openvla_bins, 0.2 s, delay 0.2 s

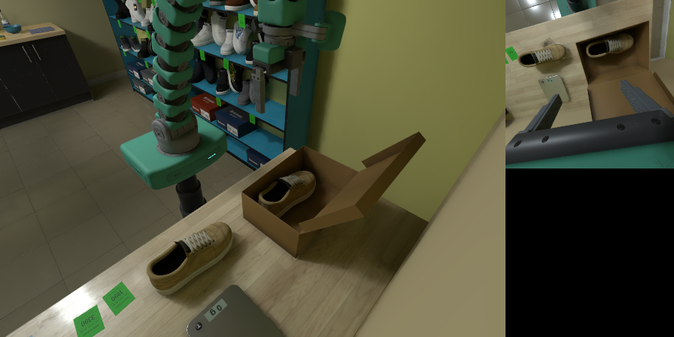R 58 -159 592, 3 75 66, 72 -47 51, 105. Camera 750, -3 -75 -66

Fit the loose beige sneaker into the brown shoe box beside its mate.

109 147 129 123 131 125 88
